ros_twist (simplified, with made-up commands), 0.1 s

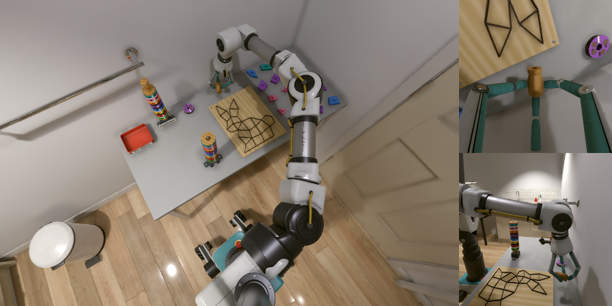R 739 -454 836, 19 7 -98, 86 48 20, 26, tips 0 -22 199, 18 12 199, -12 8 197. Camera 164 -45 1721, 27 -23 -93, -64 -77 0

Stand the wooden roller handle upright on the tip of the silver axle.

twist: {linear: {x: -0.126, y: 0.119, z: 0.209}, angular: {x: 0.64, y: -0.34, z: 1.05}}
gripper: {position: 0.010}
thumb: {thumb_x: 0.000, thumb_y: 0.000, thumb_z: 0.000}
index: {index_x: -0.008, index_y: -0.009, index_z: -0.006}
middle: {middle_x: 0.003, middle_y: -0.015, middle_z: -0.008}
